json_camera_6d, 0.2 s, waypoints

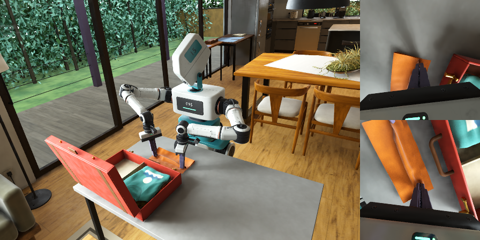R -158 215 1535, 15 90 40, -92 28 -28, 2. L 13 265 1408, 0 87 49, -24 47 -85, 2. Base. Camera 1672, -7 -89 -45
{"right": {"position": [-0.158, 0.215, 1.535], "rotation": [0.365, 0.326, -0.872, -0.918, 0.279, -0.280], "gripper": 0.002}, "left": {"position": [0.013, 0.265, 1.408], "rotation": [0.971, 0.120, -0.205, -0.237, 0.473, -0.849], "gripper": 0.002}, "base": [0.000, 0.000, 0.000]}

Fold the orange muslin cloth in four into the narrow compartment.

{"right": {"position": [-0.158, 0.216, 1.536], "rotation": [0.365, 0.329, -0.871, -0.919, 0.278, -0.280], "gripper": 0.024}, "left": {"position": [0.013, 0.266, 1.409], "rotation": [0.971, 0.117, -0.207, -0.238, 0.472, -0.849], "gripper": 0.022}, "base": [0.001, 0.000, 0.000]}
